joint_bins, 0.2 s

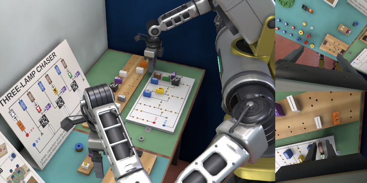R joints 10 86 -38 98 81 -63 27, 325 -483 825, 0 0 -100, -25 -97 0, 30. L joints 65 46 -55 112 80 -111 59, 408 206 1007, 0 0 -100, 0 -100 0, 110. Torso joints 443. Base. Camera 256 757 1704, 8 -77 -64, -99 -12 1

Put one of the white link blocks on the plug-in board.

160 97 128 92 115 99 108 69 128 128 128 128 128 128 128 255 128 128 128 128
